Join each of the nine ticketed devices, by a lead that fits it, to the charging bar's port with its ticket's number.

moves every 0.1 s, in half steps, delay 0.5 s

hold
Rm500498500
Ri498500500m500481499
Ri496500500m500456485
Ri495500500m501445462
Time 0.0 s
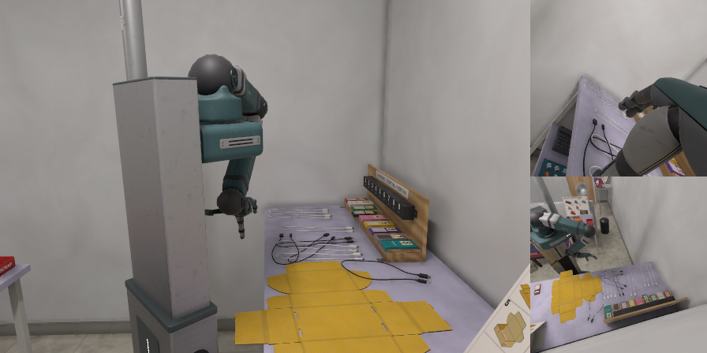C512 R482603546508588547525453584096t515488623i521606624m504606625e489507556

Rm502458456
Ri498500500m502482468
hold
Rm500499494
Rm500500496
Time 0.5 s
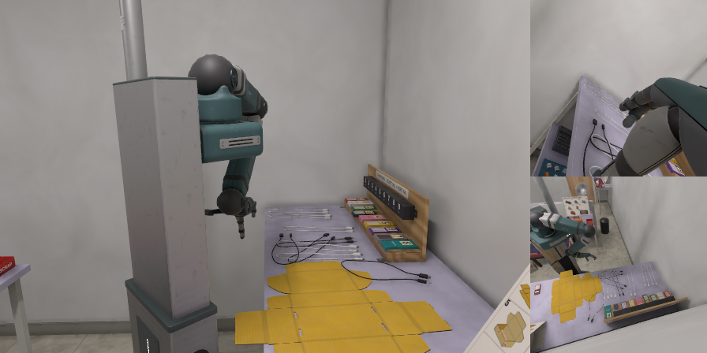C512 R482603546508588547525453584086t515488623i518605624m504573618e489507556

B497500504
Rm500500498 B488500514
B477499529
B465499543
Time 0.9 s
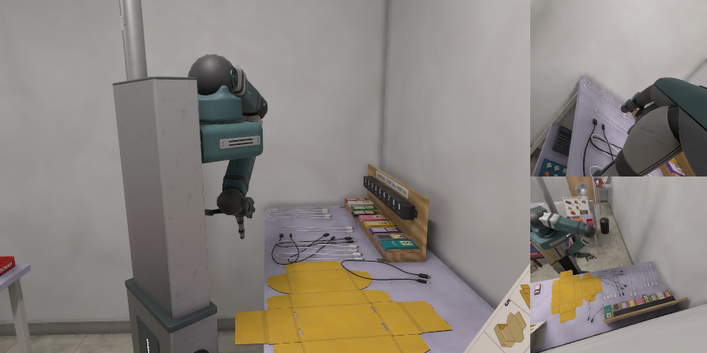C512 R482603546508588547525453584072t515488623i516605624m506544578e489507556

B456498553
B448497563
R498500499 B443496570
B440496572
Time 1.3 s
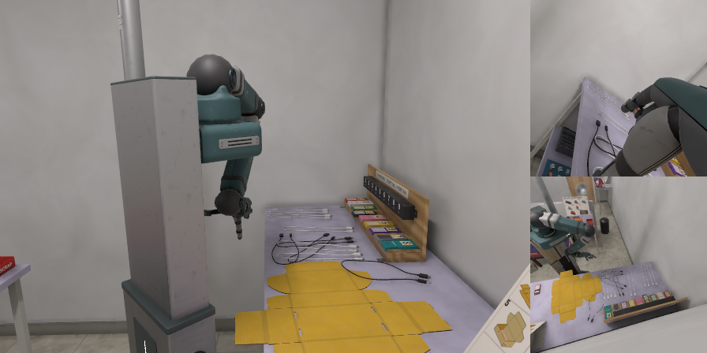C512 R478604544507588547523453585072t515488623i516605624m506544575e487507556

B439496573
R501498498500500500500 B441496571
B445496567
B451497559
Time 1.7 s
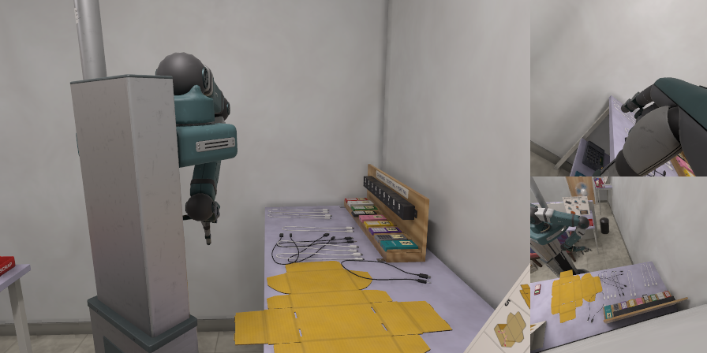C512 R450603533499588547508453588072t515488623i516605624m506544574e459507547

B459498549
B468498538
B480499525
R503502503 B491499510
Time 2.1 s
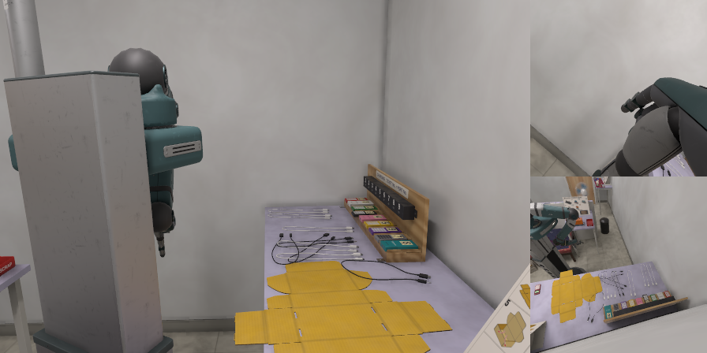C512 R417603510488588546488453587072t515488623i516605624m506544574e423507526

R504502505 B502499506
B512499513
B521500525
B528500538
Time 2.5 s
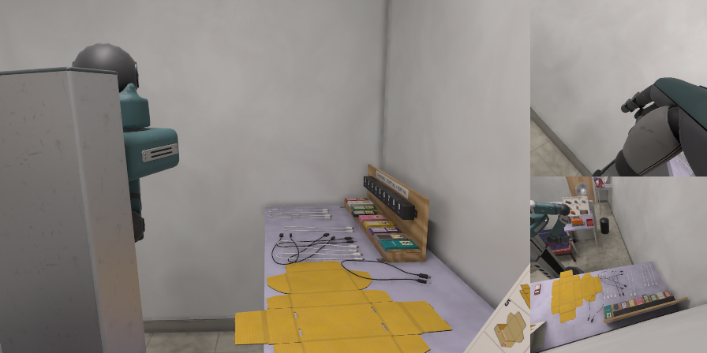C512 R399603492482588544476453585072t515488623i516605624m506544574e401507507

R498500501 B536501547
B543502556
B550503563
B555503568
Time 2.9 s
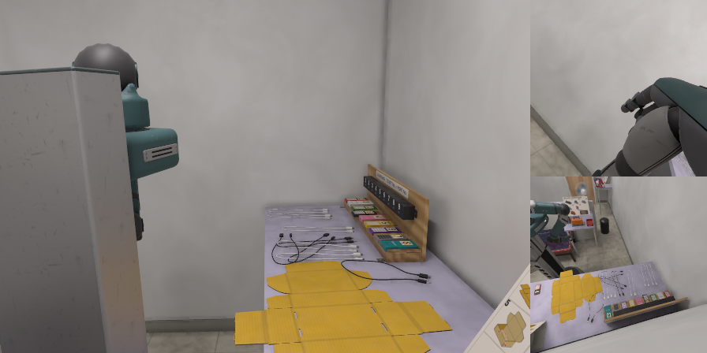C512 R398603494481588544474453584072t515488623i516605624m506544574e399507506

B560504573
B564505579
B566506582
B568506582
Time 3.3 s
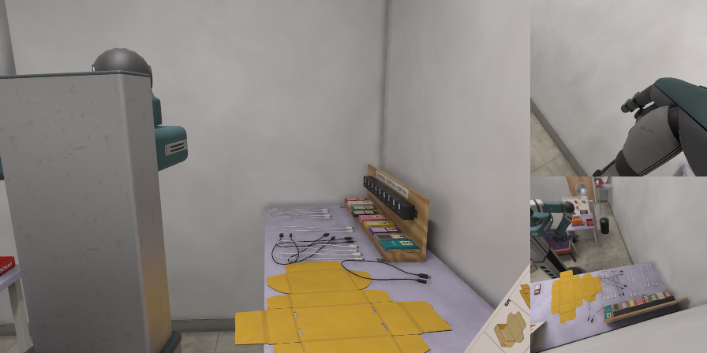C512 R391603506475588540463453580072t515488623i516605624m506544574e390507517

B569506581
B568506579
B566506578
B563505572
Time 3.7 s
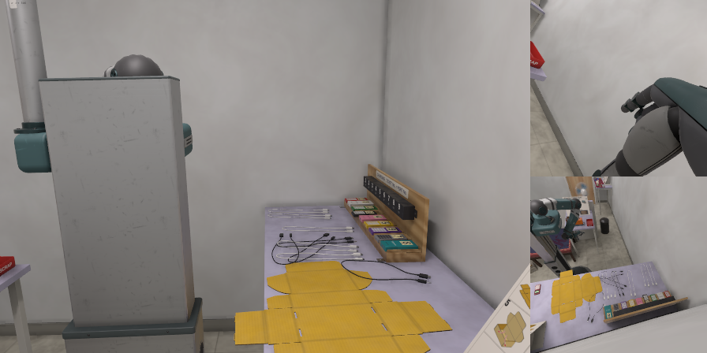C512 R377603523467588534446453570072t515488623i516605624m506544574e374507533

B559505567
B554504562
B548504555
B542503546
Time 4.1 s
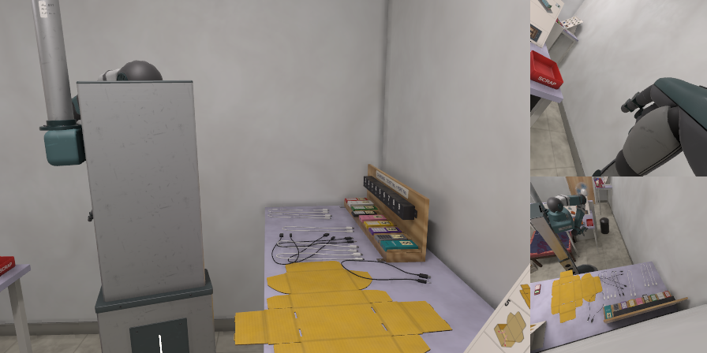C512 R356603538459588524431453554072t515488623i516605624m506544574e351507547

B534502538
B526502529
B518502520
B510501510
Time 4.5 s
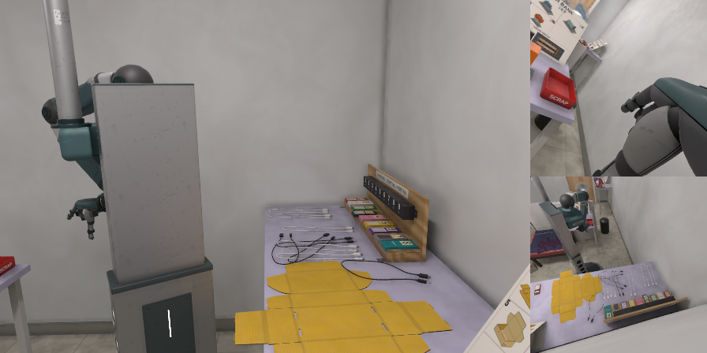C512 R337603546455588516421453539072t515488623i516605624m506544574e330507554

R502500501 B503501501
B500501497
B501501493
B503501488
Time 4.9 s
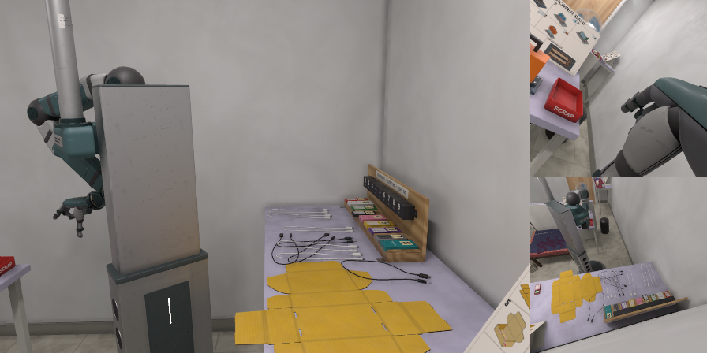C512 R325603549454588511417453530072t515488623i516605624m506544574e316507557

B505501481
B506501474
B507501468
B508501463
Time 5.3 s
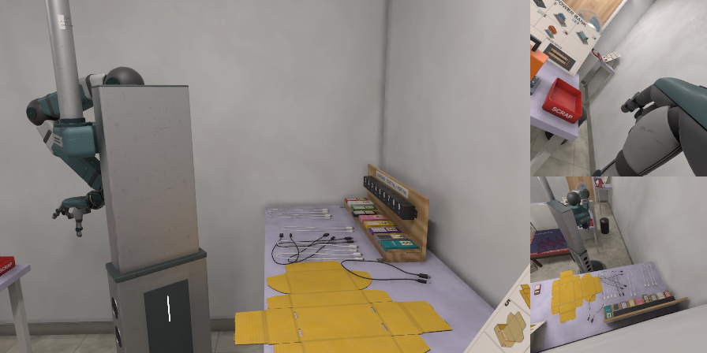C512 R325603551454588511417453530072t515488623i516605624m506544574e314507558

B510501459
R502500502 B511501454
B512501448
R502500502500500500500 B512501442
